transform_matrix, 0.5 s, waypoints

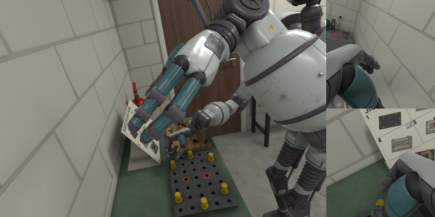R 703 31 940, 39 71 -58, 86 -50 -4, 18, tips 21 31 153, 23 85 155, 9 54 92. L 708 501 1462, 81 -5 -59, -9 -99 -5, 119, tips 21 14 152, 30 -130 154, 6 -130 154. Base. Camera 676 799 1596, 3 -90 -44, -98 7 -19
right matrix: 0.322 0.863 0.389 0.703 0.489 -0.503 0.712 0.031 0.811 -0.039 -0.584 0.940; gripper: 0.018; thumb: 0.021 0.031 0.153; index: 0.023 0.085 0.155; middle: 0.009 0.054 0.092
left matrix: 0.579 -0.095 0.810 0.708 -0.099 -0.994 -0.045 0.501 0.809 -0.054 -0.585 1.462; gripper: 0.119; thumb: 0.021 0.014 0.152; index: 0.030 -0.130 0.154; middle: 0.006 -0.130 0.154
base: 0.000 0.000 0.000

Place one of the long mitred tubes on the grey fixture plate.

right matrix: 0.321 0.864 0.388 0.698 0.489 -0.502 0.713 0.022 0.811 -0.039 -0.584 0.981; index: 0.023 0.084 0.155
left matrix: 0.579 -0.095 0.810 0.708 -0.099 -0.994 -0.045 0.501 0.809 -0.054 -0.585 1.461; thumb: 0.021 0.013 0.152
